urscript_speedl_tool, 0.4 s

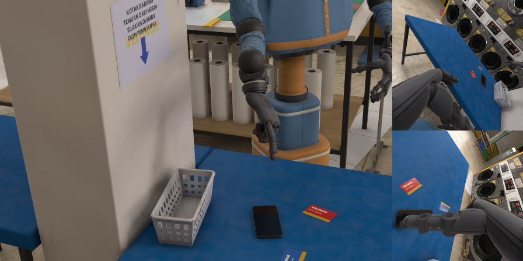R 117 706 1367, -41 90 -14, 66 19 -73, 30, tips 103 -6 86, 25 42 64, 6 40 64, -20 131 109. L 526 731 1840, -91 34 -24, -37 -42 83, 96, tips 17 13 122, 29 -106 124, 6 -107 125, -18 -107 121. Camera 960, -2 43 90, 100 6 0

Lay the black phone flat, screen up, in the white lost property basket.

speedl(in_tool([0.034, 0.017, 0.082, 0.00, 0.00, 0.00]), a=5) # right
rq_move(175) # right
set_thumb([0.000, 0.000, 0.000]) # right
set_index([0.000, 0.000, 0.000]) # right
set_middle([0.000, 0.000, 0.000]) # right
set_ring([0.000, 0.000, 0.000]) # right
speedl(in_tool([-0.075, -0.039, 0.030, 0.00, 0.00, 0.00]), a=5) # left
rq_move(0) # left
set_thumb([0.000, 0.000, 0.000]) # left
set_index([0.000, 0.000, 0.000]) # left
set_middle([0.000, 0.000, 0.000]) # left
set_ring([0.000, 0.000, 0.000]) # left
